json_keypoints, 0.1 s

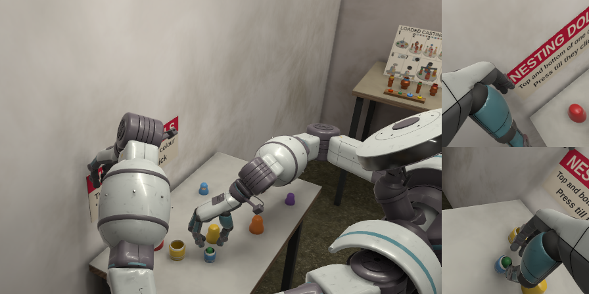R 589 150 70, 2 1 -100, 76 65 2, 32, tips 21 30 153, 30 83 155, 6 81 154. L 735 353 283, 0 0 -100, -100 0 0, 119, tips 22 14 152, 30 -130 154, 6 -130 154. Camera -74 974 1018, 53 -68 -51, -77 -64 5
{"right": {"points": [586.5, 148.3, 190.0, 569.0, 133.2, 69.4, 608.6, 166.7, 70.6], "thumb": [20.9, 29.9, 153.1], "index": [29.9, 83.5, 155.1], "middle": [6.0, 80.9, 154.2]}, "left": {"points": [735.0, 353.5, 403.4, 665.3, 353.4, 283.5, 804.3, 353.4, 283.4], "thumb": [21.5, 13.6, 151.9], "index": [29.9, -129.6, 153.6], "middle": [5.8, -130.1, 154.5]}}

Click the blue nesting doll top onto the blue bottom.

{"right": {"points": [601.5, 132.9, 208.5, 580.1, 115.2, 87.8, 627.4, 153.8, 89.2], "thumb": [21.4, 26.4, 153.0], "index": [29.9, 87.8, 154.7], "middle": [6.0, 87.5, 154.5]}, "left": {"points": [734.9, 353.5, 403.5, 665.3, 353.4, 283.5, 804.3, 353.4, 283.4]}}
